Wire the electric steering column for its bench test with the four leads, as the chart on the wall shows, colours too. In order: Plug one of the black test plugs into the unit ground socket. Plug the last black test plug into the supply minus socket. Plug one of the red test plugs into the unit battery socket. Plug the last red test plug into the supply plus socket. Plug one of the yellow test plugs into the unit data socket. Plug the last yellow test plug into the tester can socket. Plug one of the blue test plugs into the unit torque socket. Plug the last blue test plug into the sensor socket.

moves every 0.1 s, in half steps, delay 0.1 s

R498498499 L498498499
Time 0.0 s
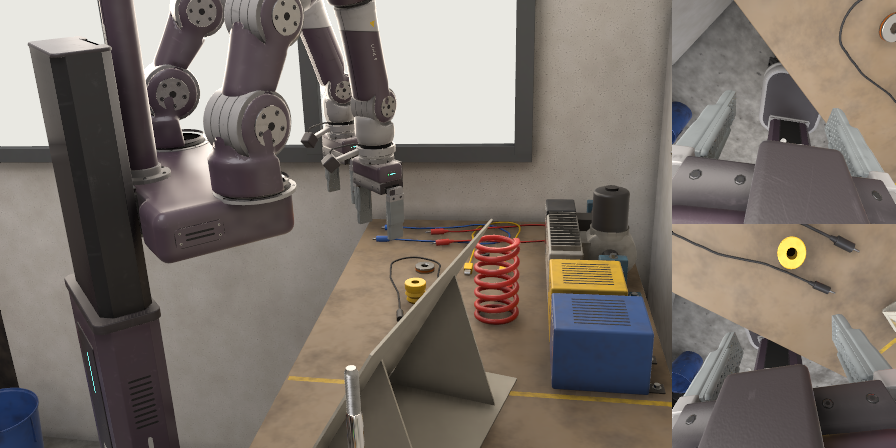C520 R508625585500600500549500413094e493501569 L494627644500600500549500413094e465507635

R498494499 L498494499
R498482499e500484500 L498482499e500484500
R498466499e500468500 L498464499e500468500
R498452499e498456499 L498452499e497456500
R498446499e495452496 L498448499e496452499
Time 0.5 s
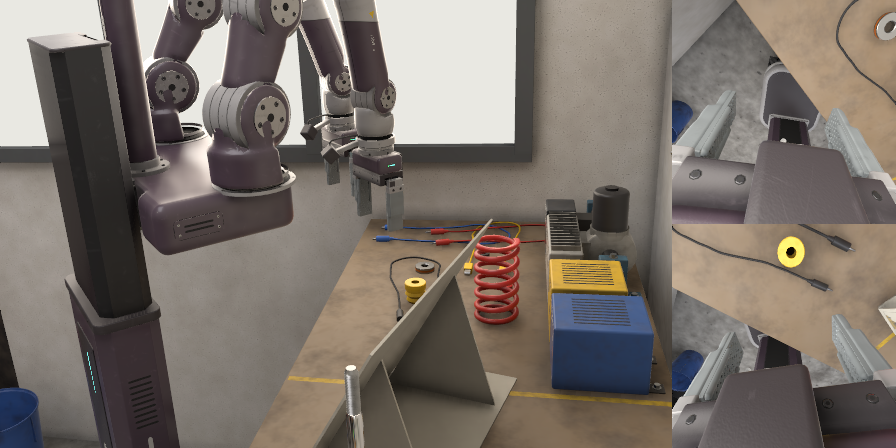C520 R508620585500600500549500413094e492497569 L494621644500600500549500413094e464503635

R498456499e500458500 L497456500e500458500
R497460500e502462501 L497460500e502460501
R497460500e500460500 L498460499e502460501
R498458499e500460500 L498458499e500460500
R498464499e505464504 L498464499e503464500
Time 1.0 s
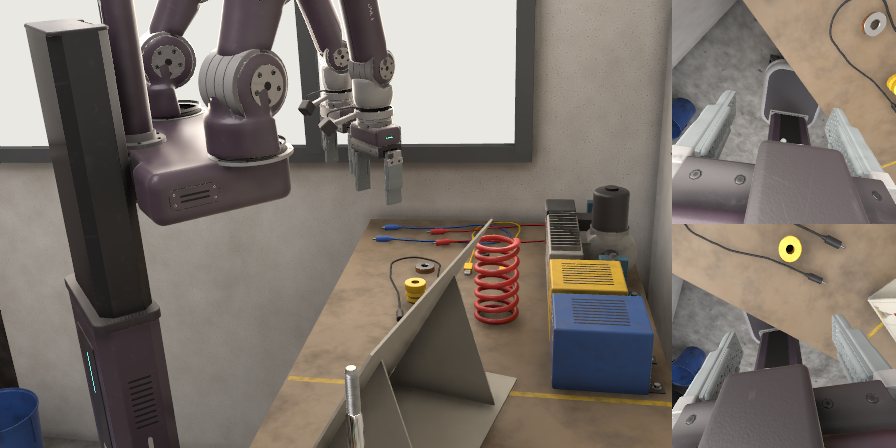C520 R508607585499600500549500413094e492485569 L494609644500600500549500413094e464491634

R498474499e508474509 L498474499e507472503
hold
hold
hold
hold
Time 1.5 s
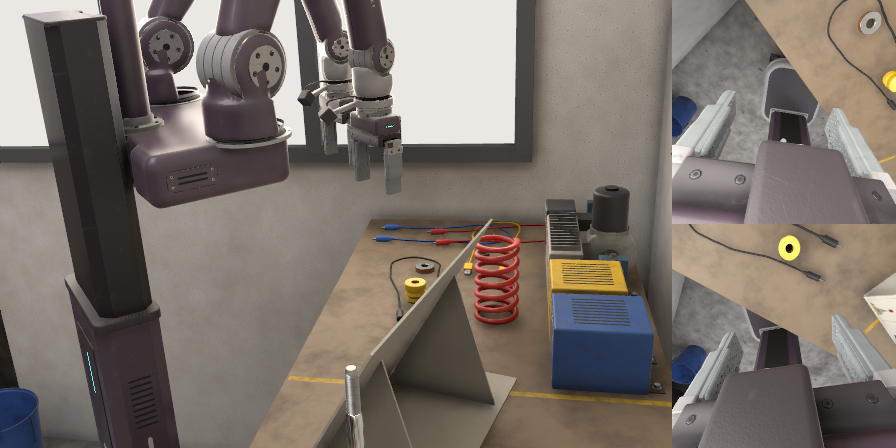C520 R508604585499600499549500413094e493480570 L494605644500600500549500413094e465485635

hold
B501498497
B506488487
B513474471
B518462457
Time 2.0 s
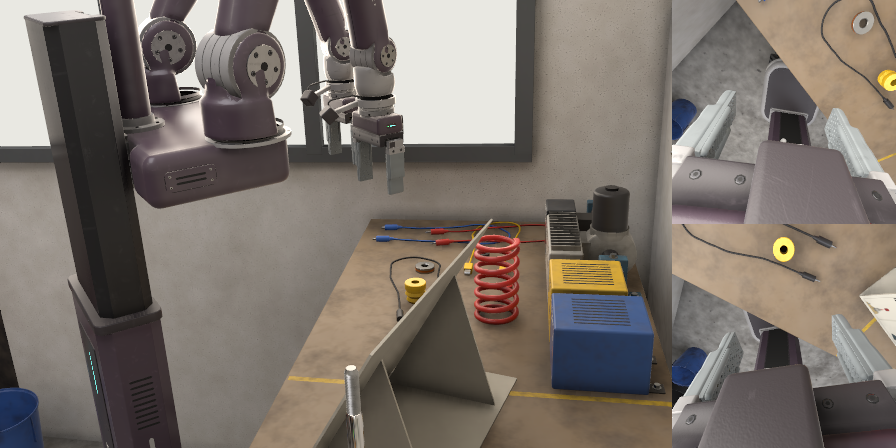C520 R510603582500600499547499412094e495480567 L498605641501600499547499412094e468485633

B521454448
B521453447
B519458452
B515469464
B508484480
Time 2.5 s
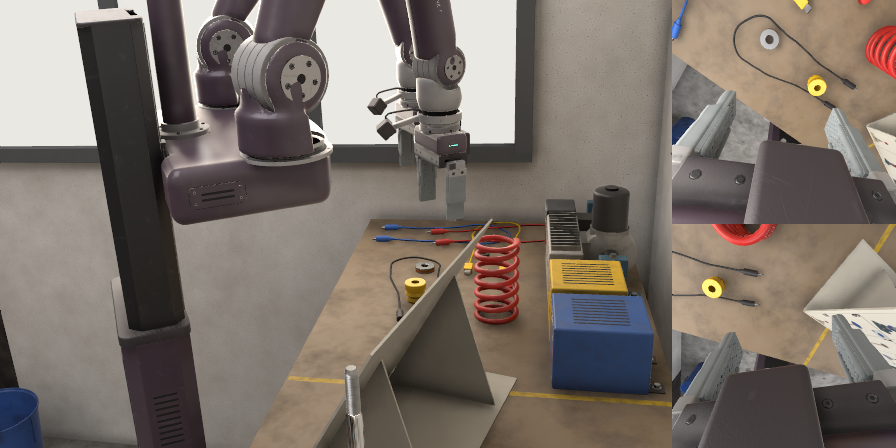C520 R533604547499600500530500405094e513480539 L532605608500600500530501405094e498485608

hold
hold
hold
hold
hold
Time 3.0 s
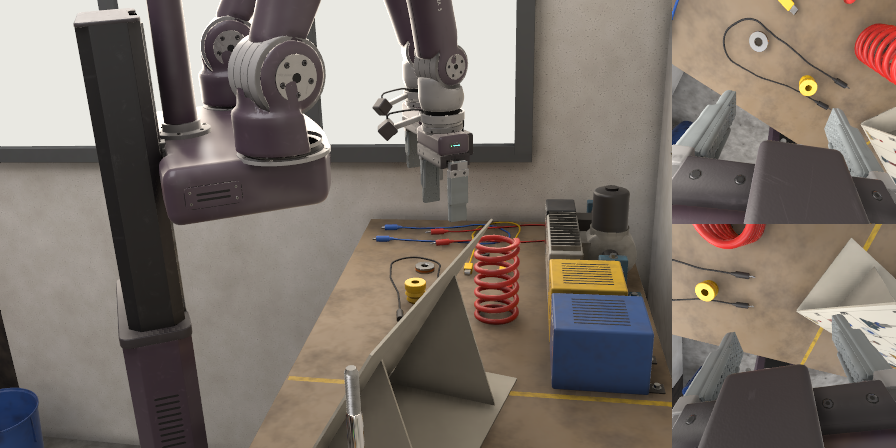C520 R533603545500600499528499404094e515480533 L533605607500600500528500404094e503485603

hold
hold
hold
hold
R498496496500504500460
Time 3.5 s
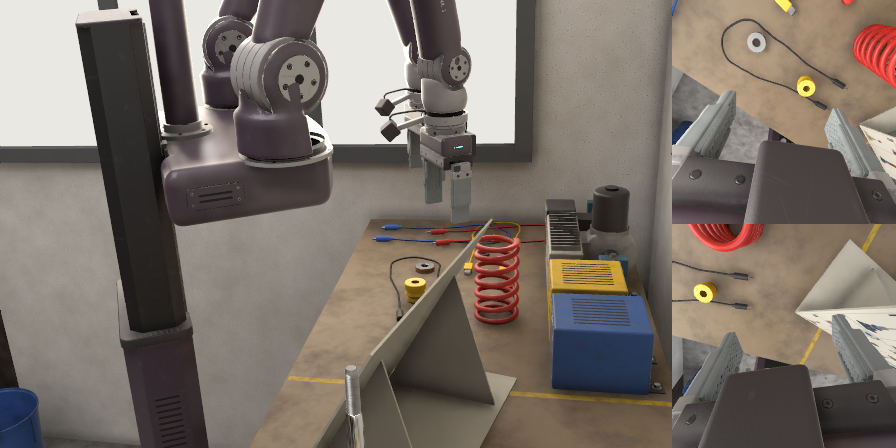C520 R533603545499600500528500404094e515480533 L533605606500600500528500404094e503485603

R498480473496520499460
R497462446491542498460
R494450424487560500486
R492444407484572500500
R493452397482582503500
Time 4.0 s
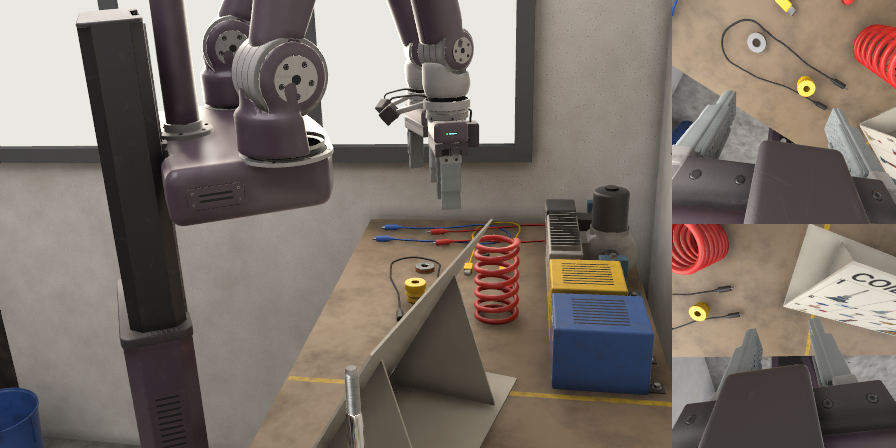C520 R533595532498600493493493400050e511474526 L534605606500600500528500404094e503485603

R491464390479588507500
R491478390481590511500
R487490388482594513500
R486496389483592515500
R487500392486592517500
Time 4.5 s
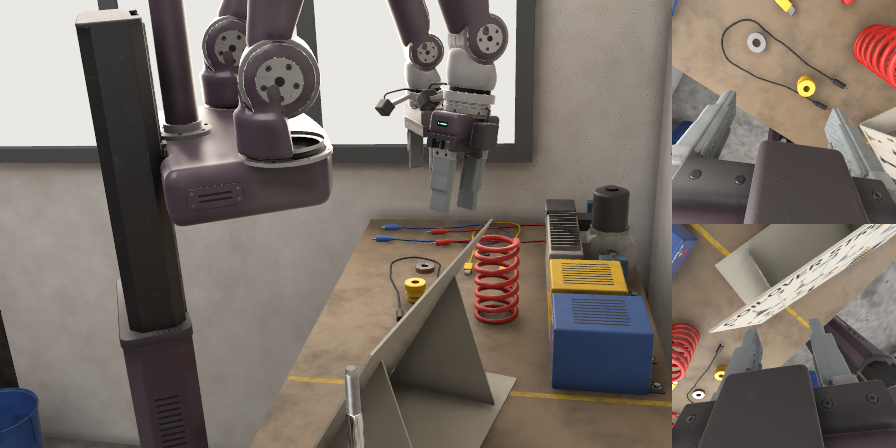C520 R531588503480597487423476441050e509470511 L534605606500600500528500404094e503485603

R485506393489592520500
R487514395492592519500
R488524403496586517500
R487532410499580517500
R487540433499562514500
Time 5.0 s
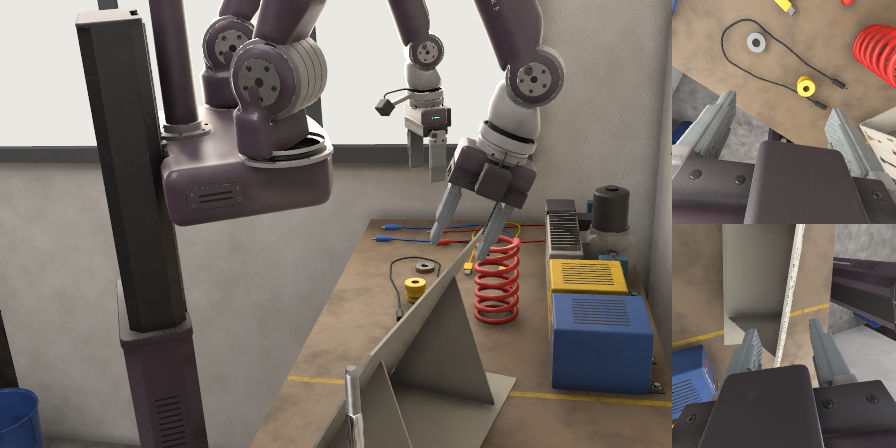C520 R528592475460591510411458517050e519478488 L534605606500600500528500404094e503485603

R484542459500542510500
R480542487499524504500
R478542503
R477542510
R480536509498500499500
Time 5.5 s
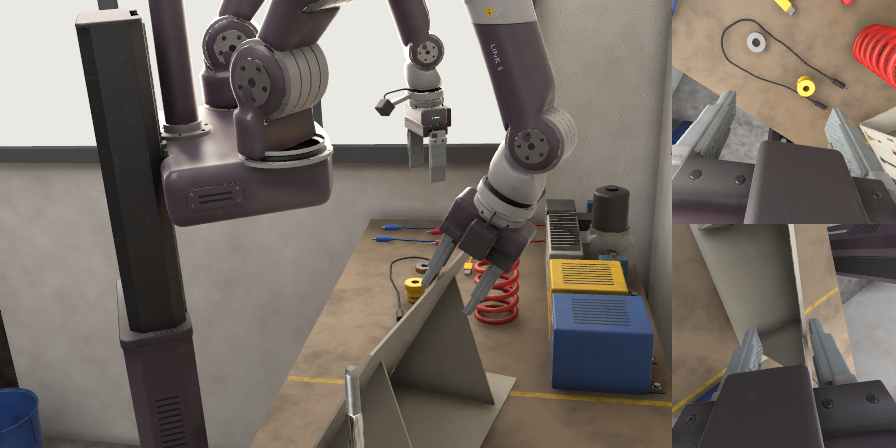C520 R523604469458588522422453541050e523490473 L534605606500600500528500404094e503485603

R487522507
R493506502
hold
hold
hold
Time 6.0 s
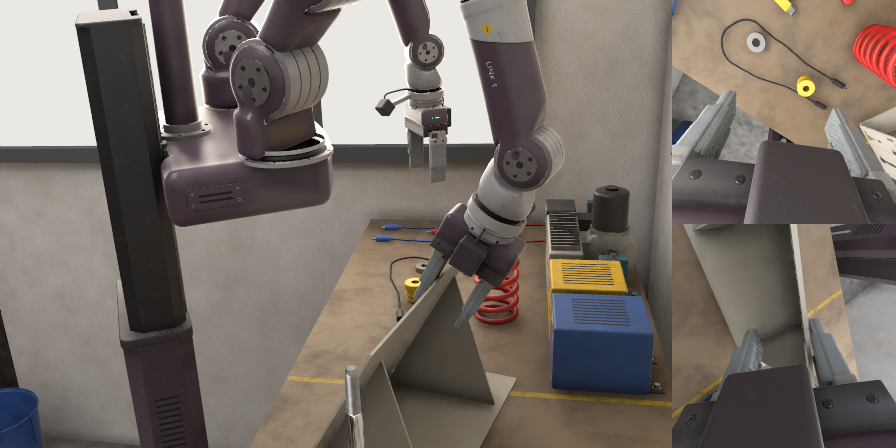C520 R521608470458588522422453541050e524493472 L534605605500600500528500404094e503485603

R499498502
hold
hold
R496496502
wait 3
R491496505
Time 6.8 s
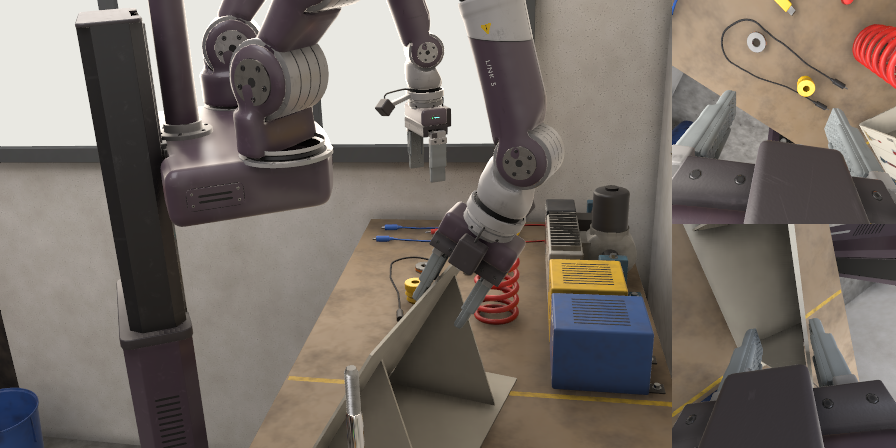C520 R521608470458588522422453541050e524493472 L534605606500600500528500404094e503485603

R483492509
R478492511
R481492511
R488494506
hold
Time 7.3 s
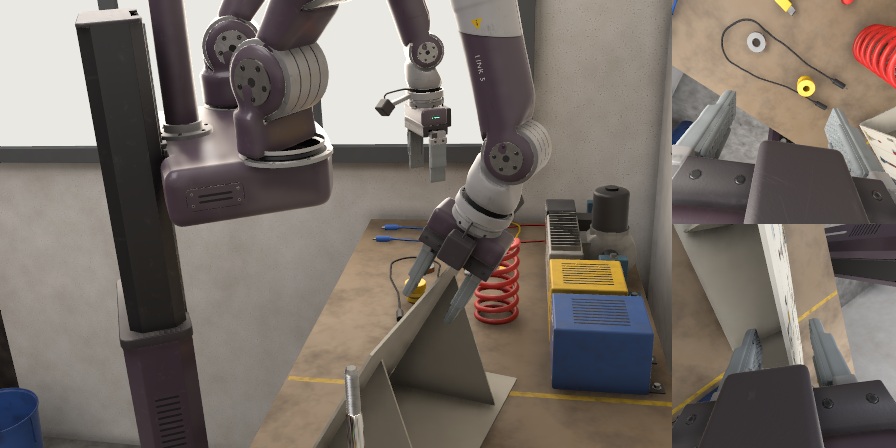C520 R518607472459588522422453541050e522491473 L534605606500600500528500404094e503485603

R499498502
hold
R497498500500500500460
R496498502500500500460
R496498502500500500461
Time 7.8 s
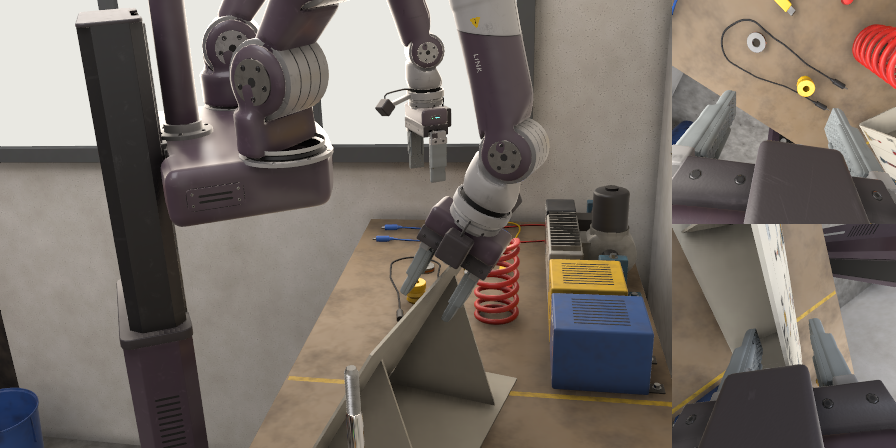C520 R517607472458588522422453541039e522491473 L534605606500600500528500404094e503485603

R499498502
hold
hold
hold
hold
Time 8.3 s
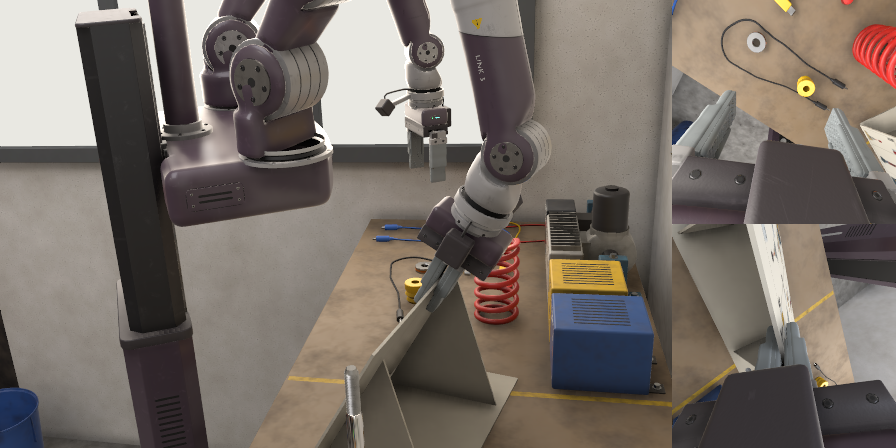C520 R517607472457588522422452541007e522491473 L534605605500600500528500404094e503485603

R493488497
R485478493
R471480485
R459490480
R464500481
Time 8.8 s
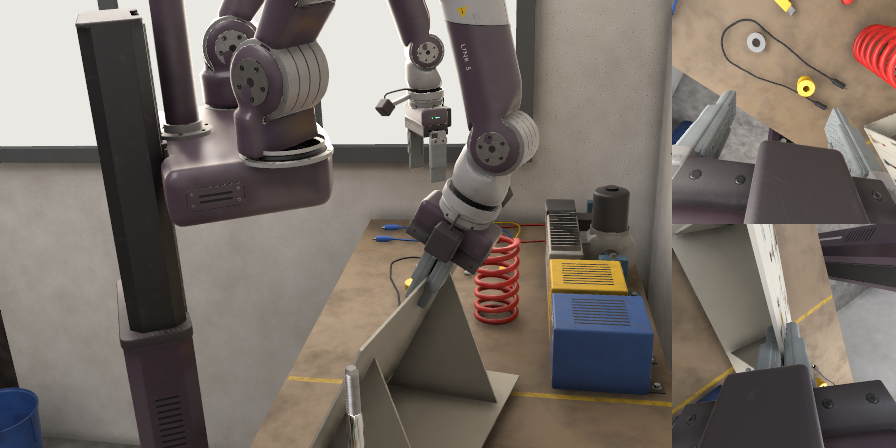C520 R513604469459589522421454541007e519488472 L534605606500600500528500404094e503485603

R474506487
R487510494
R494510501
hold
R496504502
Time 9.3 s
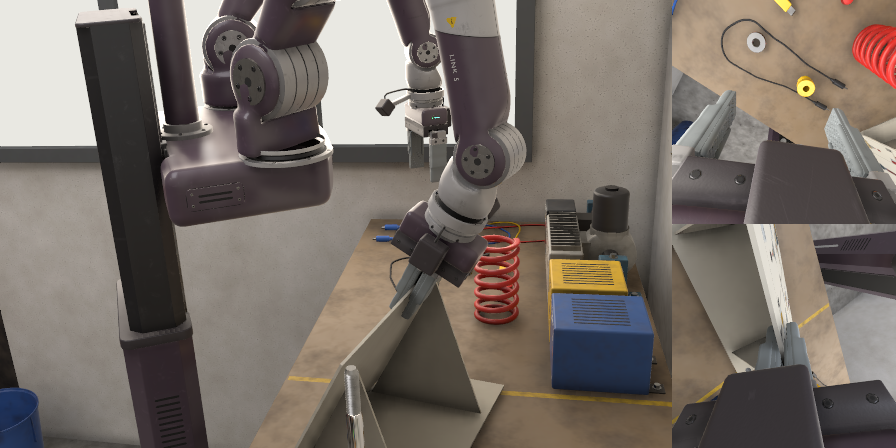C520 R509606467458588522422452541007e517489469 L534605605500600500528500404094e503485603

hold
R496502502
R496504502500500497540 L497502498500504500460
R496504502500500497540 L488518483500528500460
R496504502498500499540 L478536467500556500460
R497498500500500500510 L472548455500578500484
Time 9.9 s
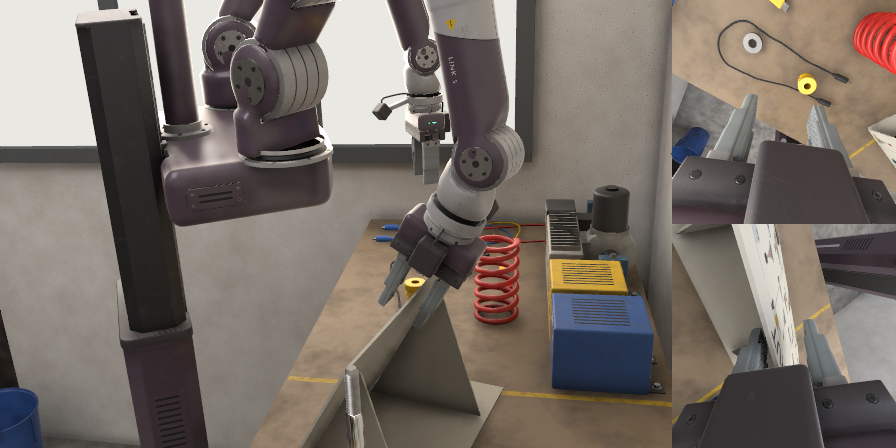C520 R509607467458588522422453541047e517490468 L532608603500600500514500401041e504486602

L469556449498588499500
R503490500 L467560445498592499500
R507480498 L467560445500594500500
R509472495 L467558445500594500500
R512466494 L467560445498594499500
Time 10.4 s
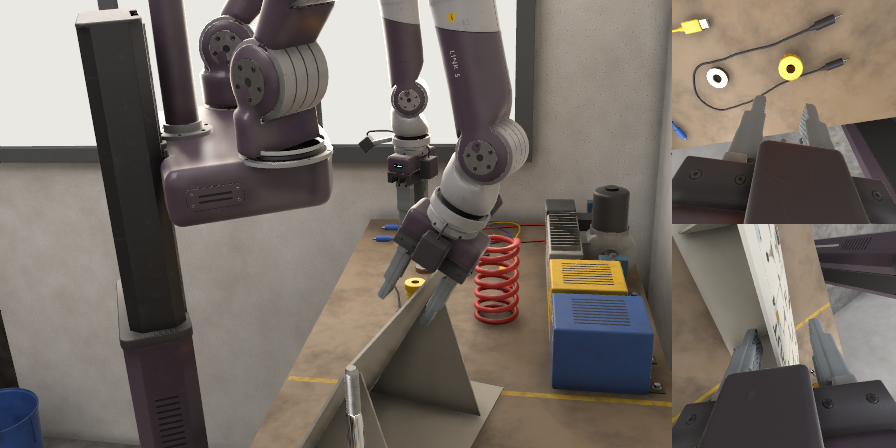C520 R510604466458588522422453541050e517489469 L524624588500600501435500424038e510497591

R513464493 L466560447497592500500e518556445
R512464494 L466560447498592499500e515556440
R511470496 L472552455498580499500e508550448
R508478496 L476540466500564500500e502540456
R504486498 L485520480498536499500e498522473
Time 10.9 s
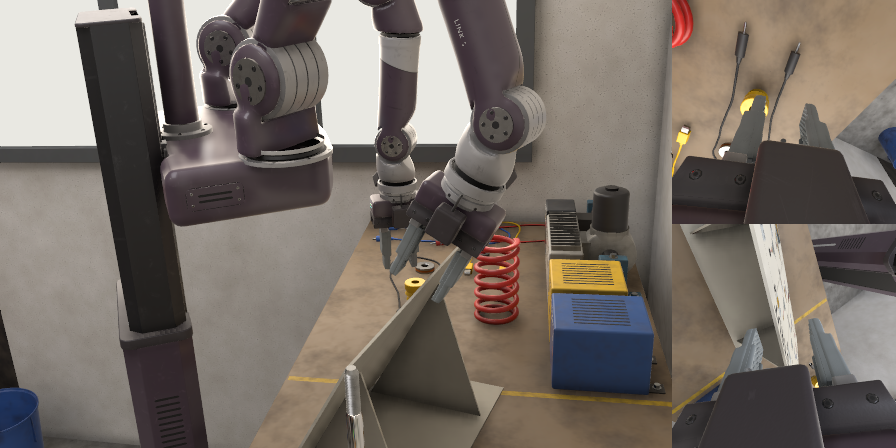C520 R514596464458588522422453541050e514483472 L516640574499600501400499496038e513512577

L494506495498512499500
hold
hold
hold
hold
R496498502 L497498500
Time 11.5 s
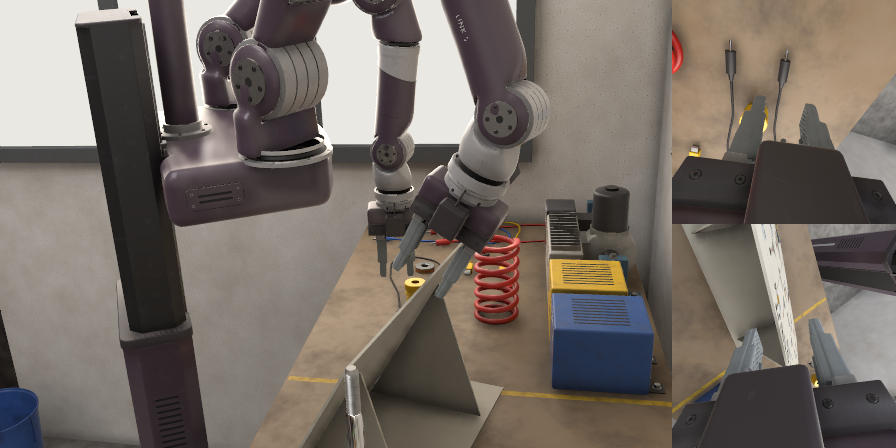C520 R515595464458588522422453541050e514483472 L515642573500600500400500506038e513515574

R494498501
hold
hold
hold
L500520497
L499544494500498500500
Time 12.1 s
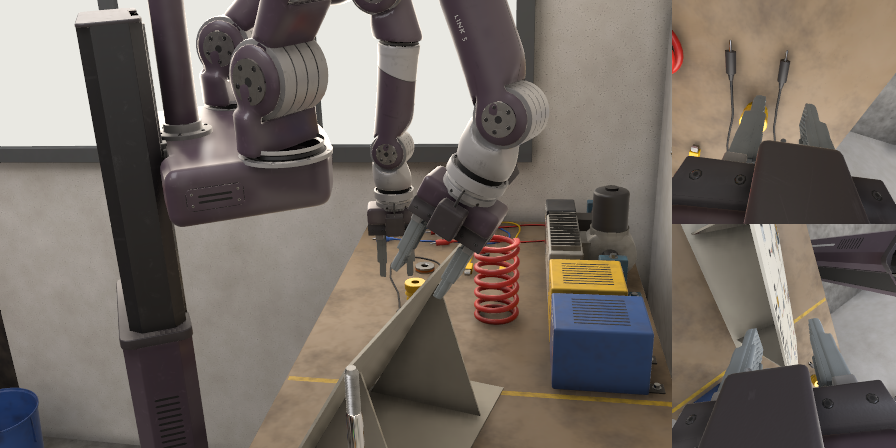C520 R515595463458588522422453541050e514483472 L515642573500600500400500506038e513515574

L499554492
L501552493
L498546496498498499500
L498538499
L497534500
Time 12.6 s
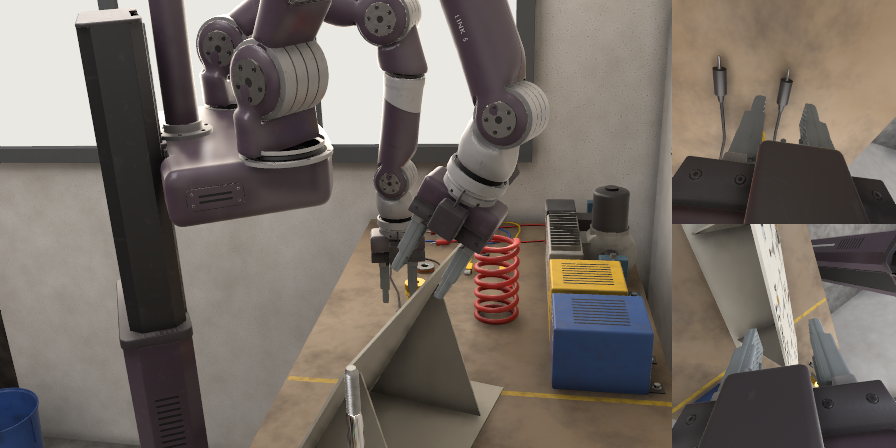C520 R515595463458588522422453541050e514483472 L516655571499600500400499505038e515528571

L497532500
L499518502
L499504502
hold
hold
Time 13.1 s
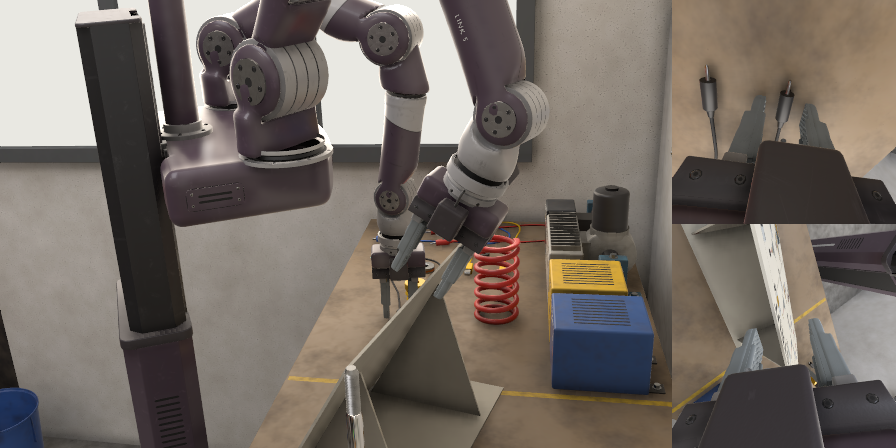C520 R515595463458588522422453541050e514483472 L516662570500600500400500504038e516535571

L498500499
L498504499
hold
hold
hold
L499498502501500498462
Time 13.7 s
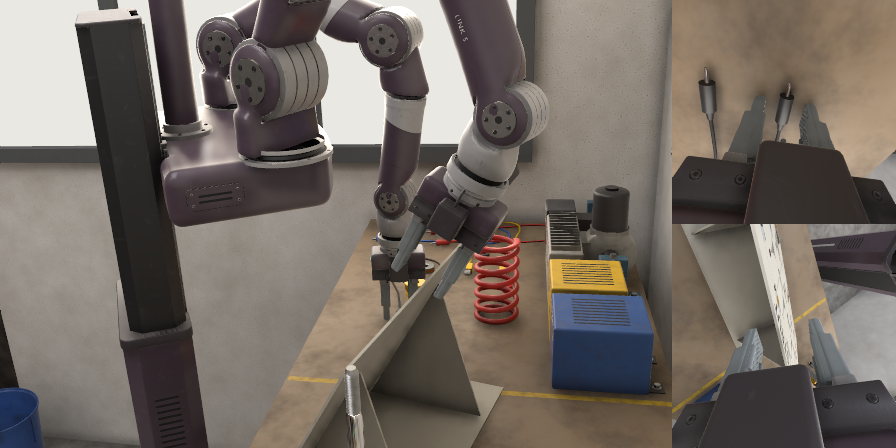C520 R515595463458588522422453541050e514483472 L516662570500600500400500504038e516535571

hold
hold
hold
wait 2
R498470509498500499488 L497490500
R501446521498498496500 L497480500
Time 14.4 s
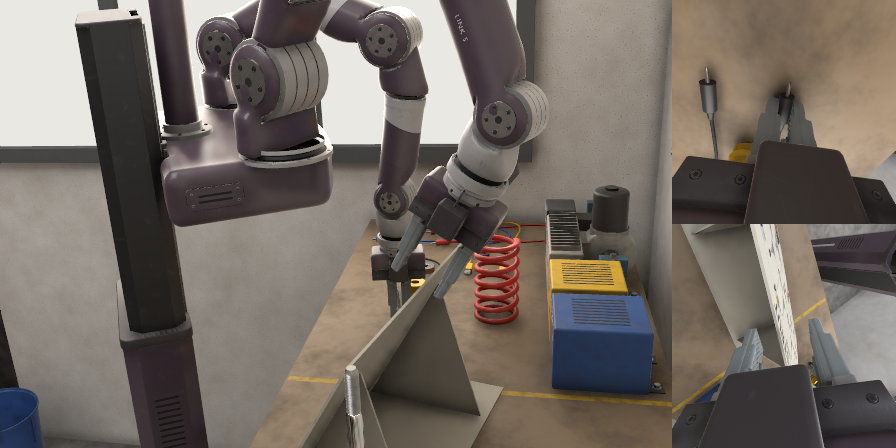C520 R515594464458588522422453541050e514483472 L516662570500600500400500504013e516535570

R505454555498494493500 L498474503
R510476590495490491500 L498472503
R516490605494488488500 L498468503
R518496609497488488500 L496466505
R516500608497490488500 L494468508
